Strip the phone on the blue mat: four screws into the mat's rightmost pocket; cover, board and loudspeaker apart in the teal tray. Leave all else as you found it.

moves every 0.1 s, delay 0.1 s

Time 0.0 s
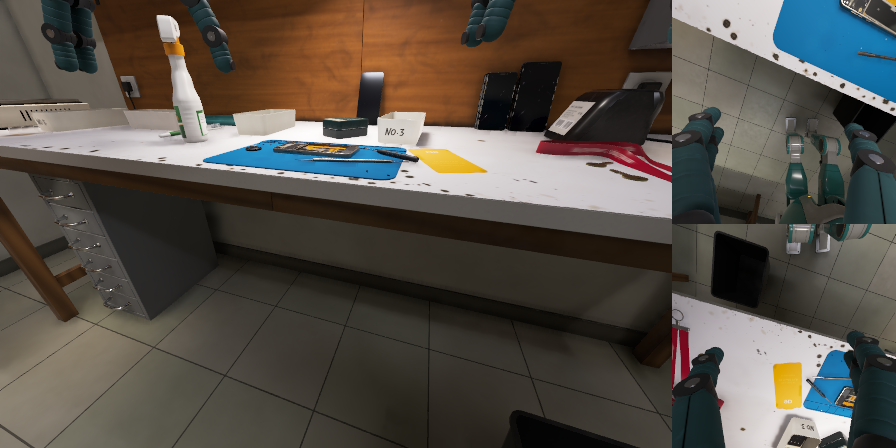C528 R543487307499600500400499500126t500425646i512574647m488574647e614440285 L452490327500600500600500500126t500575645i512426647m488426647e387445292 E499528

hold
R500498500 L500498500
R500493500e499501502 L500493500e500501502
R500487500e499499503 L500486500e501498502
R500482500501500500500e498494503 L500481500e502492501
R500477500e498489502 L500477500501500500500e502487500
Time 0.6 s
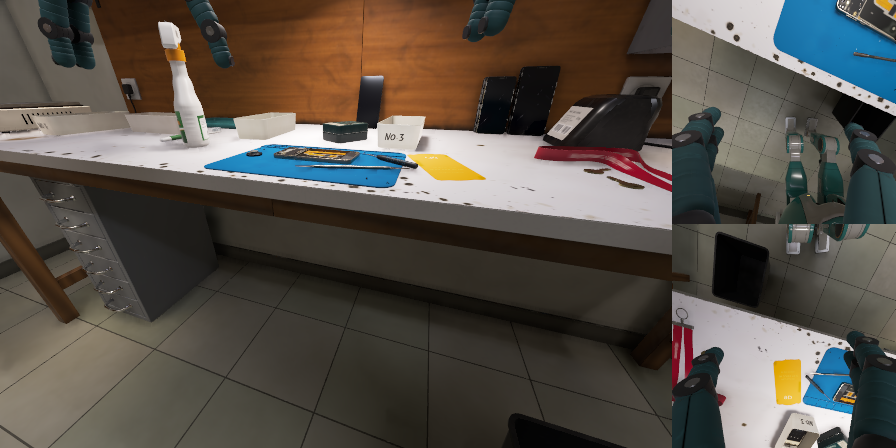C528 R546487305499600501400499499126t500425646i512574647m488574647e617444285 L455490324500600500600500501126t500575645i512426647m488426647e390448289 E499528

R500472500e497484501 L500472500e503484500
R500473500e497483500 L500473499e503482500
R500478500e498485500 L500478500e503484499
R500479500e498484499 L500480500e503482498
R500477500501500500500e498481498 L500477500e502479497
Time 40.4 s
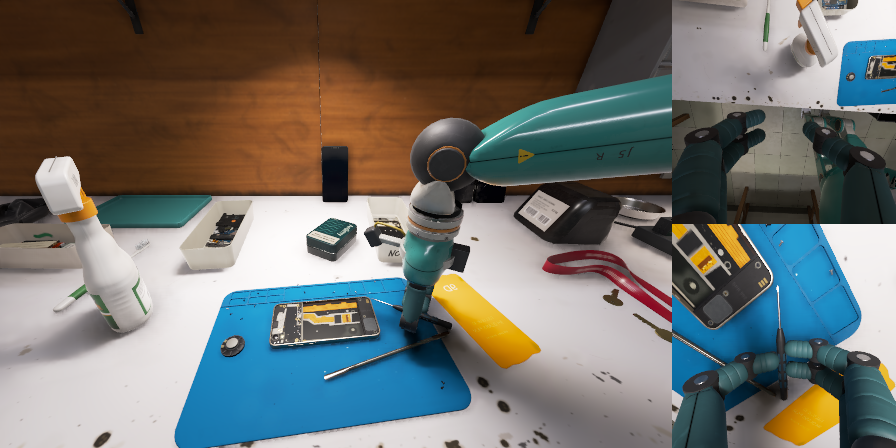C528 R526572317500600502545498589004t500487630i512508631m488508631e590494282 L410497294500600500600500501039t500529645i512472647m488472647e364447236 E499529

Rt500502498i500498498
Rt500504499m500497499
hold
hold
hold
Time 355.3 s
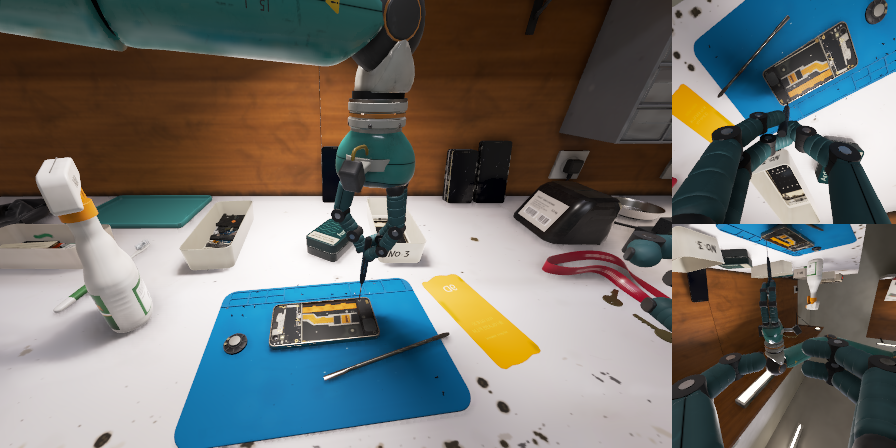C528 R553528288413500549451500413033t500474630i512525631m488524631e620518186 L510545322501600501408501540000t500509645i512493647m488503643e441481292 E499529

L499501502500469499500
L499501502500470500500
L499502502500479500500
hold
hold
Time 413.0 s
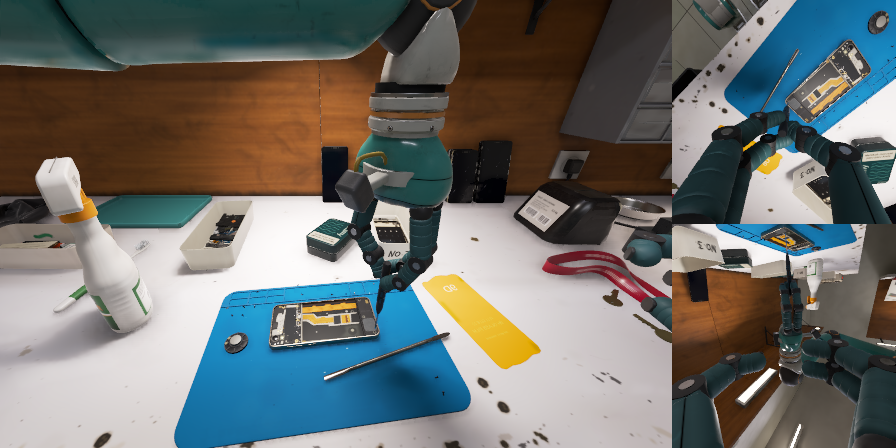C528 R553528287413500549451500413033t500474630i512525631m488524631e620518186 L513543306501600501432500574000t500509645i512493647m488503643e439485291 E499529

L497500498500556501500
L497500500499556500500
L496500501499556500500
L496500501500556500500
L496500501500556500500
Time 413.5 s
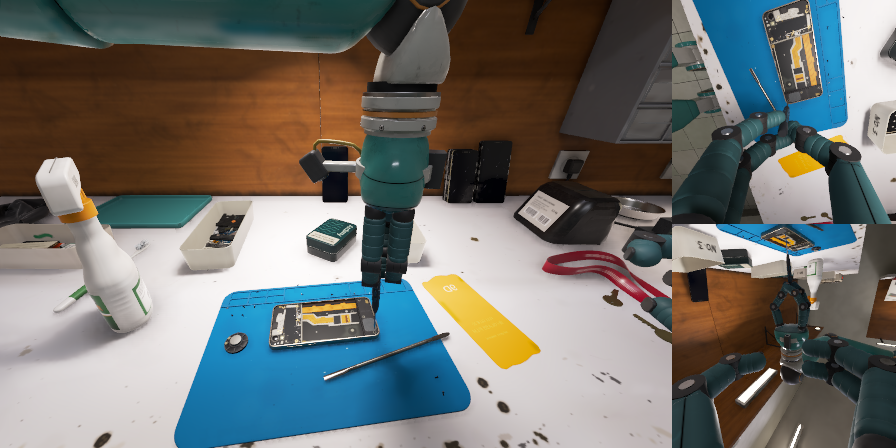C528 R553528287413500549451500413033t500474630i512525631m488524631e620518186 L512543306501600499530501595000t500509645i512493647m488503643e437481292 E499529

L497500502500556500500
L498500503500556500500
L498500503500556500500
L499500504500556500500
L500499505500556500500
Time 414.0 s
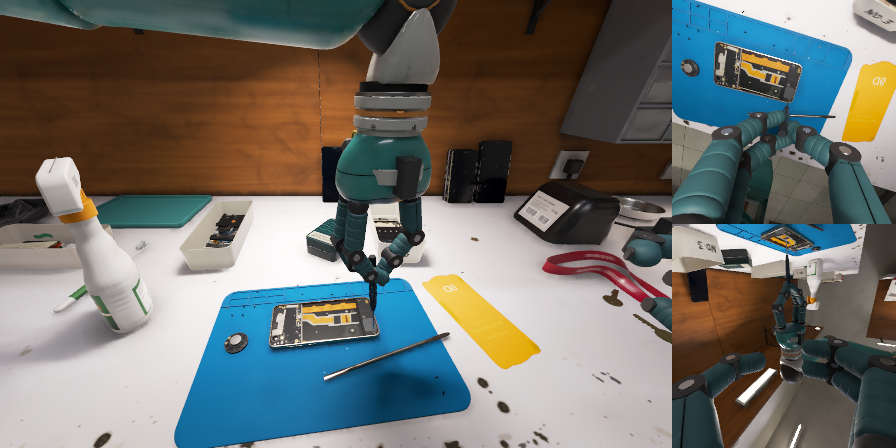C528 R553528287413500549451500413033t500474630i512525631m488524631e620518186 L510543307500600499598500522000t500509645i512493647m488503643e436477292 E499529

L500500504500557500500
L501500503500557500500
L502500503500556500500
L503500503500556500500
L503500502500556500500
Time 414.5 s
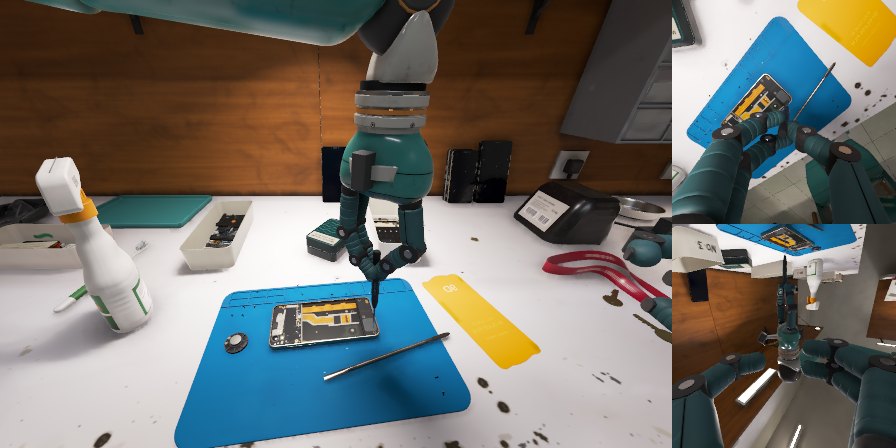C528 R553528287413500549451500413033t500474630i512525631m488524631e620518186 L510543309500600500567500426000t500509645i512493647m488503643e438475293 E499529

L503500501500556500500
L503500500500556500500
L504500501499556500500
L505500500499556500500
L504500498500556500500
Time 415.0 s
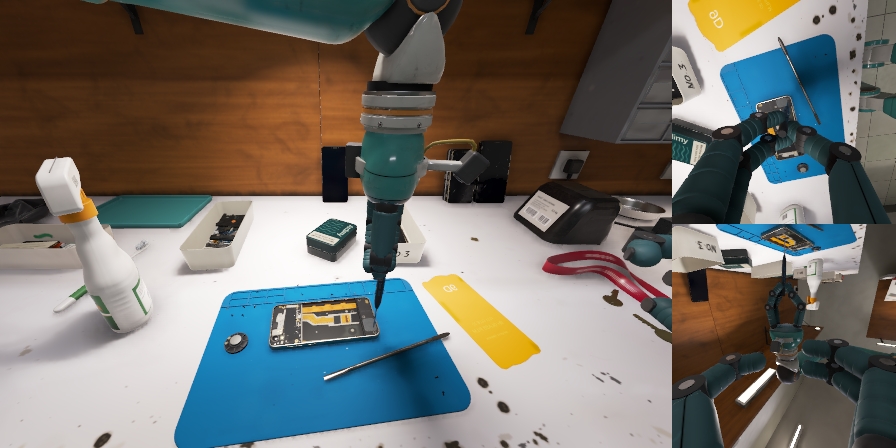C528 R553528287413500549451500413033t500474630i512525631m488524631e620518186 L512543309500600500469500405000t500509645i512493647m488503643e440473293 E499529

L503500498500556500500
L502500498500552500500
L501501499499533500500
L500501500499512500500
L500501499500502500500
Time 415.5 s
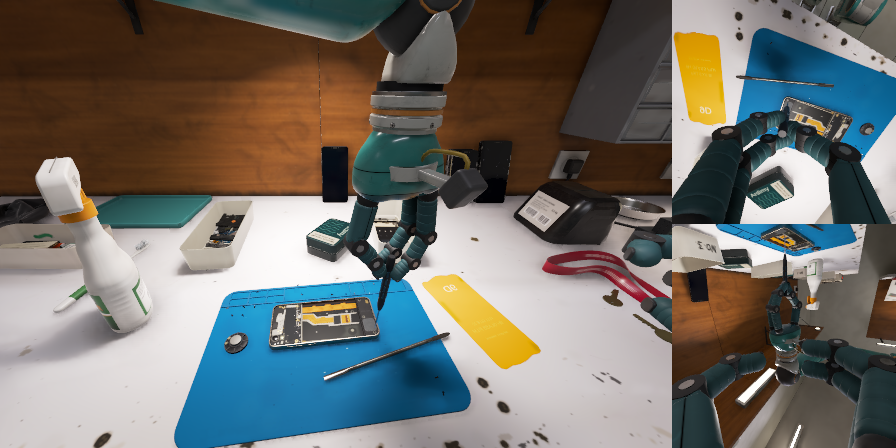C528 R553528287413500549451500413033t500474630i512525631m488524631e620518186 L514543309500600500406500466000t500509645i512493647m488503643e441472293 E499529

L500500499
hold
hold
L500501500
L500502501
L500503501
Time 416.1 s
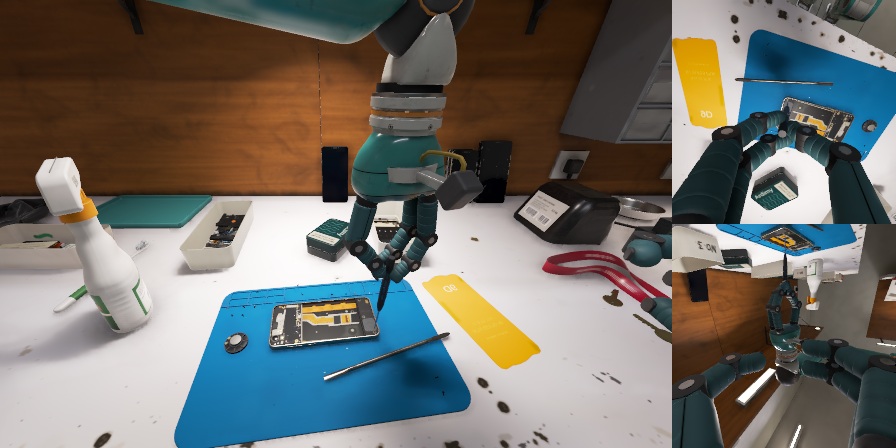C528 R553528287413500549451500413033t500474630i512525631m488524631e620518186 L514543308500600500405500467000t500509645i512493647m488503643e441472293 E499529

L500503500
L500503499
L501502500
L501502500
L500502500
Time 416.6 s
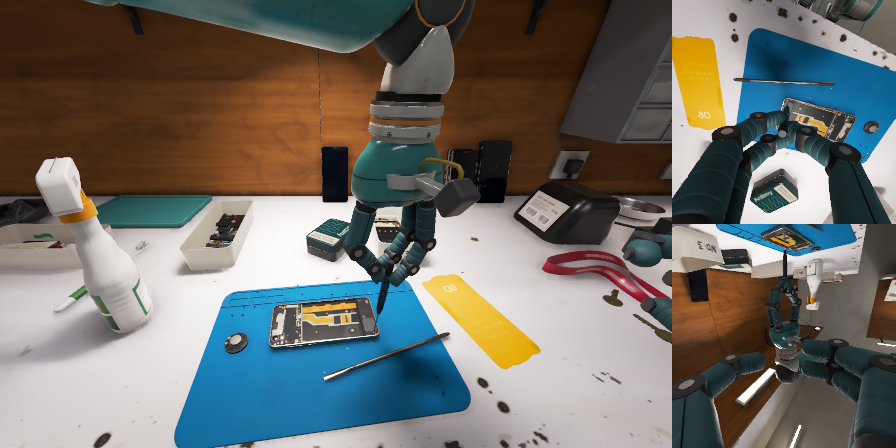C528 R553528287413500549451500413033t500474630i512525631m488524631e620518186 L514545309500600500406500467000t500509645i512493647m488503643e441473293 E499529

L500500500
hold
hold
hold
hold
hold
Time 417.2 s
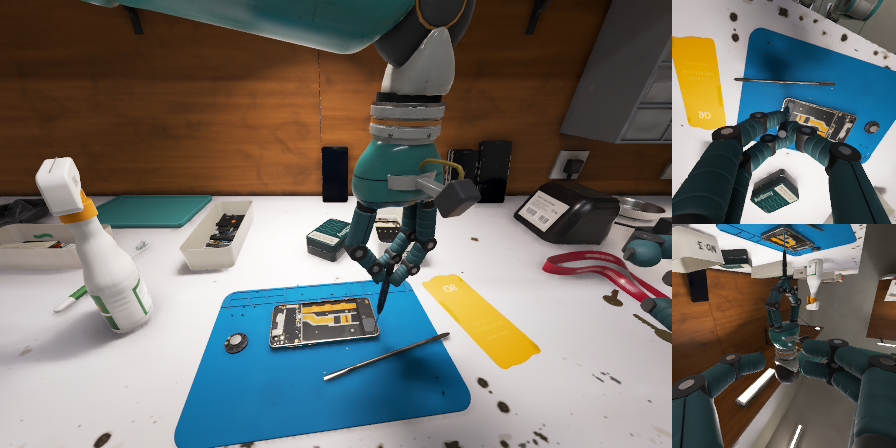C528 R553528287413500549451500413033t500474630i512525631m488524631e620518186 L514545309500600500406500467000t500509645i512493647m488503643e441473293 E499529

hold
hold
L500498499
hold
L500500500
L500502500
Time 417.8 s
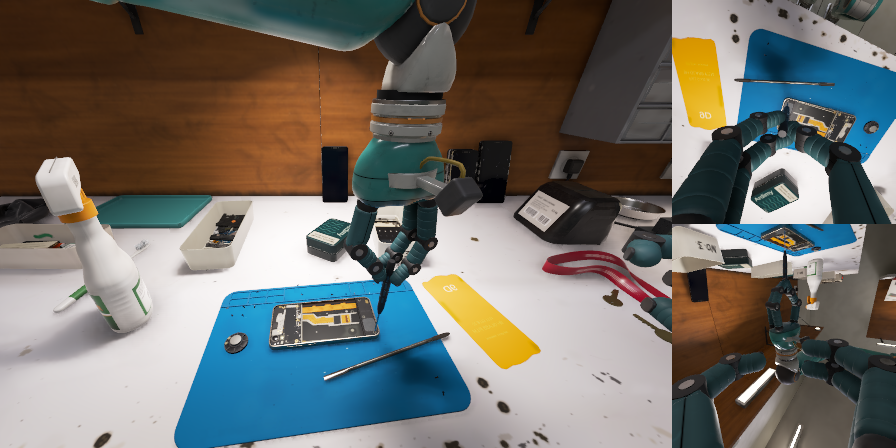C528 R553528287413500549451500413033t500474630i512525631m488524631e620518186 L514544308500600500405500467000t500509645i512493647m488503643e441473293 E499529

L500503500
L500503500
L500500500
hold
hold
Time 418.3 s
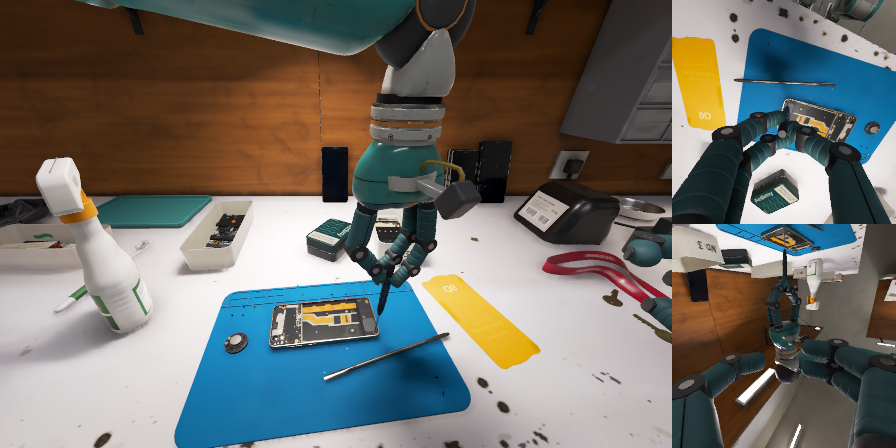C528 R553528287413500549451500413033t500474630i512525631m488524631e620518186 L514545308500600500406500467000t500509645i512493647m488503643e441473293 E499529

hold
hold
hold
hold
hold
L499501501500490500500
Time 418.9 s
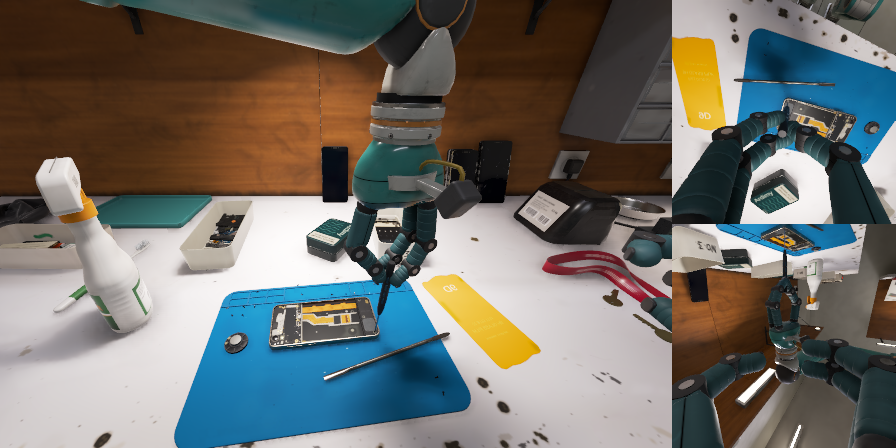C528 R553528287413500549451500413033t500474630i512525631m488524631e620518186 L514545308500600500406500467000t500509645i512493647m488503643e441473293 E499529

L499501502500477500500
L498501502500469500500
L498502501500468500500
L498501501500468500500
L498501501500467500500
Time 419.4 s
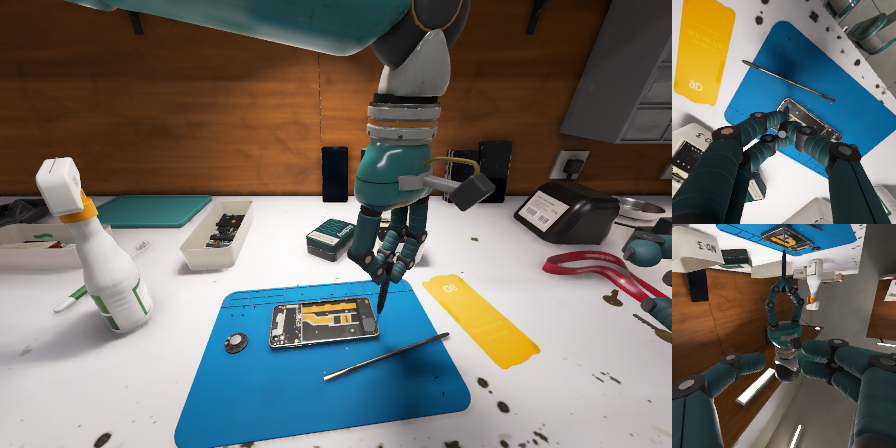C528 R553528287413500549451500413033t500474630i512525631m488524631e620518186 L513545309500600500426500433000t500509645i512493647m488503643e441474293 E499529

L497501501500467500500
L498501501500468501500
L498502501500468501500
L497502500500467500500
L497501500500467500500
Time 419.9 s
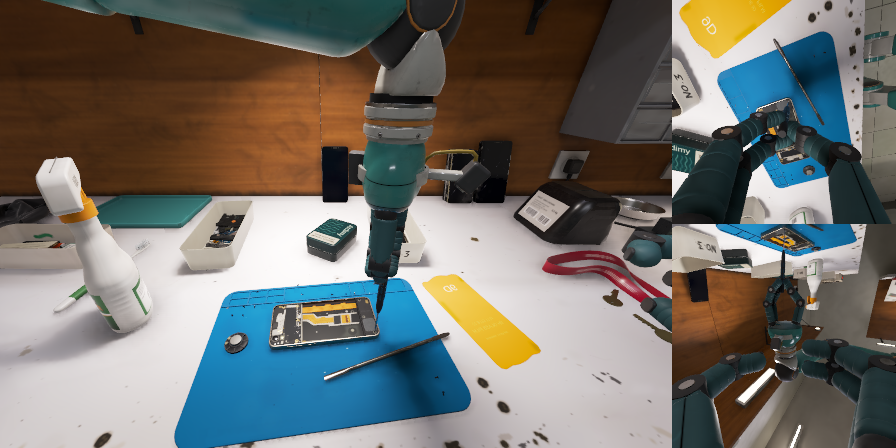C528 R553528287413500549451500413033t500474630i512525631m488524631e620518186 L512545310500600499478499402000t500509645i512493647m488503643e440475293 E499529

L497501499500468500500
L498502499500468500500
L498502499500467500500
L498501499500467501500t500488494i500517492
L498501498500468501500
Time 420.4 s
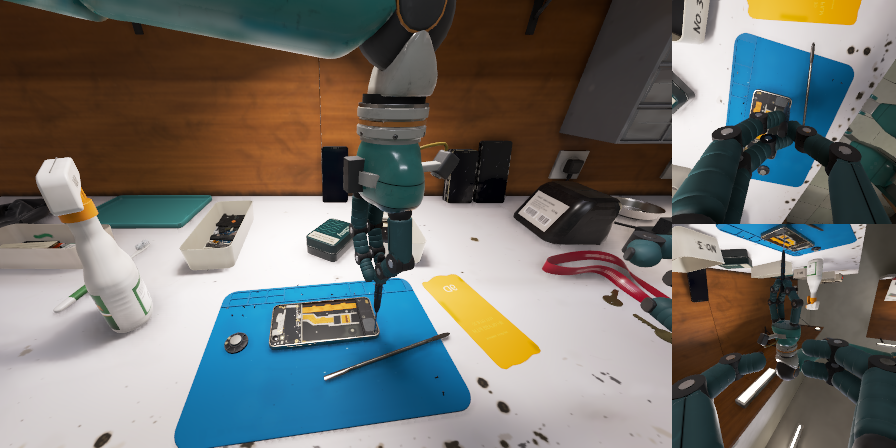C528 R553528287413500549451500413033t500474630i512525631m488524631e620518186 L511545310500600499539499408000t500509645i512493647m488503643e438476292 E499529

L499502498500468500500
L498501498500468500500
L499501498500468501500
L499502498500467501500
L499502497500467500500
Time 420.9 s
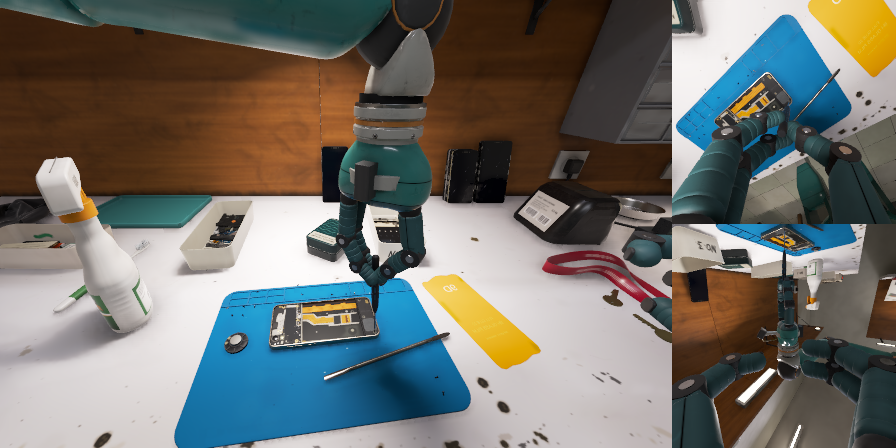C528 R553528287413500549451500413033t500474630i512525631m488524631e620518186 L510545309500600499584500446000t500509645i512493647m488503643e438476292 E499529

L499501497500468500500
L500501497500468500500
L501501498500467500500
L500501498500467500500
L500502498500468500500
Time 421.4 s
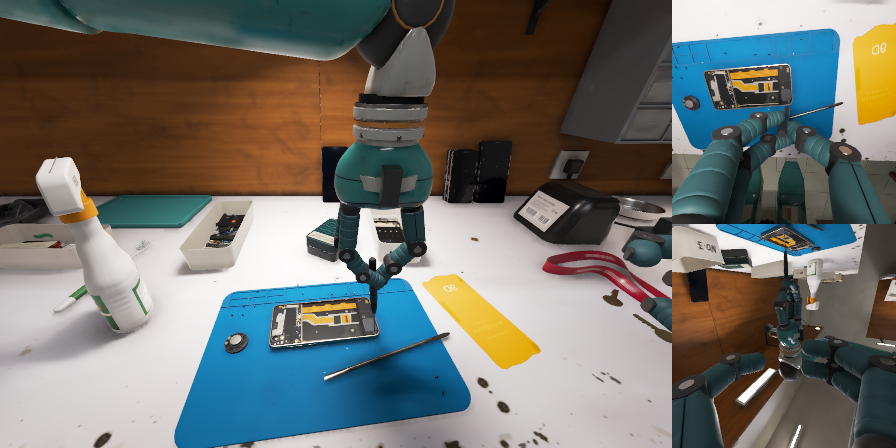C528 R553528287413500549451500413033t500474630i512525631m488524631e620518186 L510545307500600499600500505000t500509645i512493647m488503643e437478292 E499529

L501501498500468501500
L502501497500468501500
L502502498500468500500
L502501498500467500500
L502501498500467500500
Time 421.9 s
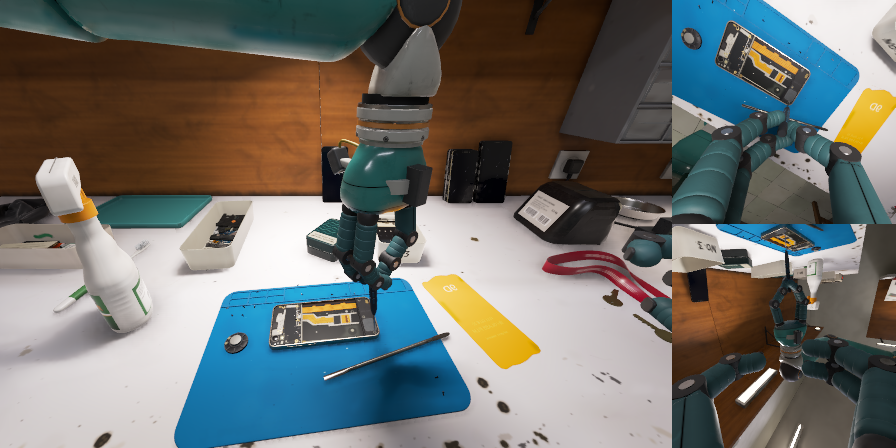C528 R553528287413500549451500413033t500474630i512525631m488524631e620518186 L511545306500600500579500561000t500509645i512493647m488503643e437479292 E499529

L502502499500468500500
L502501499500468500500
L502501499500467500500
L502502500500467500500
L502501500500468500500
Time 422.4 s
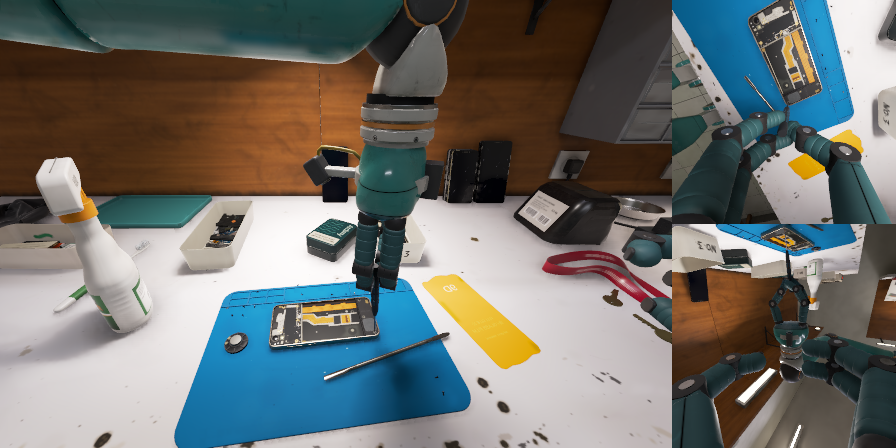C528 R553528287413500549451500413033t500474630i512525631m488524631e620518186 L512545306500600499529500596000t500509645i512493647m488503643e438481292 E499529

L502501500500468500500
L502502500500468500500
L503501501500467501500
L503501501500467501500
L502502501500468500500
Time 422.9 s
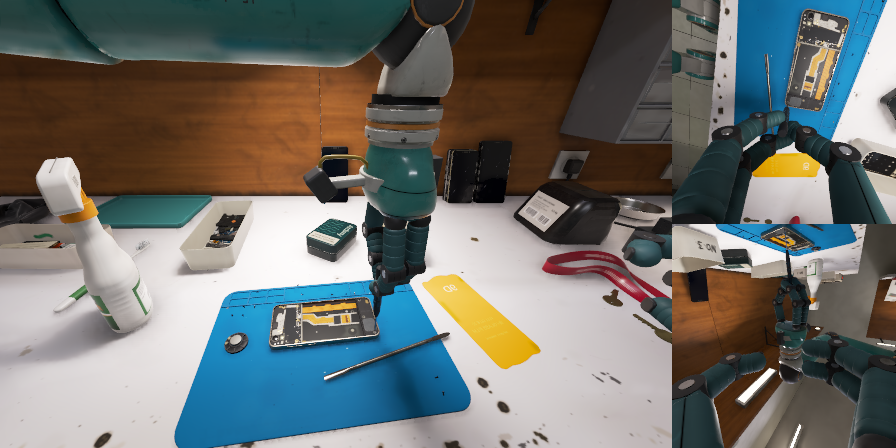C528 R553528287413500549451500413033t500474630i512525631m488524631e620518186 L513545306500600499469501595000t500509645i512493647m488503643e439483291 E499529

L501501502500468500500
L501501502500467500500
L501502502501467500500
L501501502501468500500
L501501502500468500500
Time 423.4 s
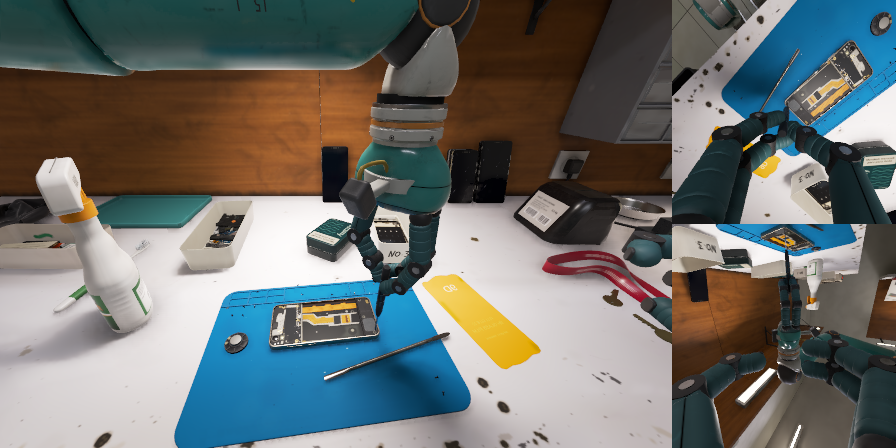C528 R553528287413500549451500413033t500474630i512525631m488524631e620518186 L514545307500600500420500560000t500509645i512493647m488503643e440486291 E499529

L501502502500467500500
L500501502500468500500
L499501502500477500500
hold
hold
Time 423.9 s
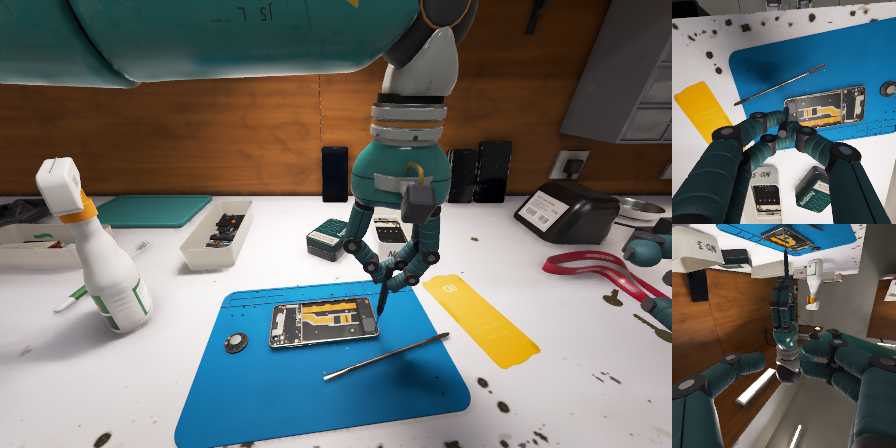C528 R553528287413500549451500413033t500474630i512525631m488524631e620518186 L514545308500600499400500509000t500509645i512493647m488503643e441488290 E499529

L500497500
L500493500500504500500
L500493499500523500500
L500497497500544500500
L500500496500554500500
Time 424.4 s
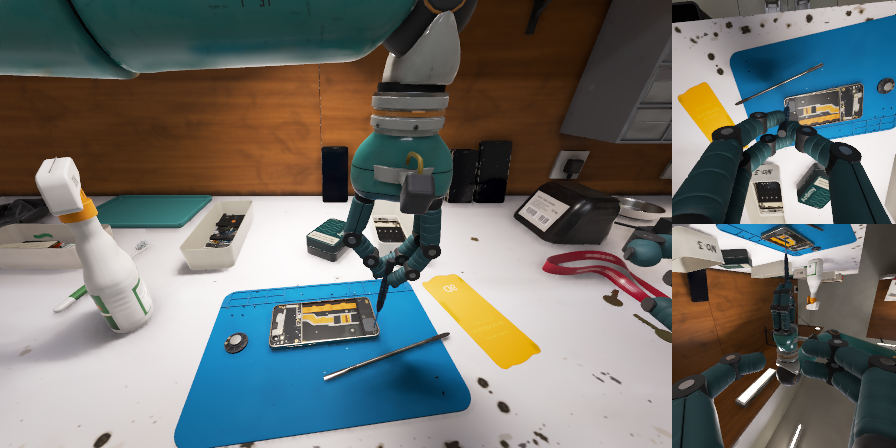C528 R553528287413500549451500413033t500474630i512525631m488524631e620518186 L514543307500600499402500521000t500509645i512493647m488503643e440486290 E499529

L500500496500556500500
L498500497500556500500
L497500498500556500500
L497500498500556500500
L496500498500556500500
